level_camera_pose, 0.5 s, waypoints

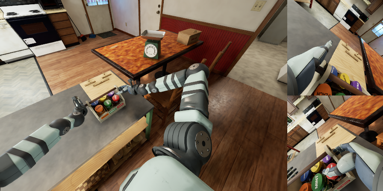R -177 506 492, -94 28 -20, -9 38 92, 60, tips 13 3 105, 20 75 106, 5 75 105, -8 34 55. L -346 493 417, 33 23 91, 89 -40 -22, 23, tips 47 -87 63, 22 -118 85, 3 -129 85, -15 -122 82. Base. Head -50 48. Camera 639, 0 75 67, 100 0 0
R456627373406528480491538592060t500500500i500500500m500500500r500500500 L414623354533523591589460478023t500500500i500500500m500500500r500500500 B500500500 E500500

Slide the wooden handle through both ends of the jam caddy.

R455626371406527478489538592044t500501500i501500500m500486497r500500499 L417623357533522592589459478024i500498497
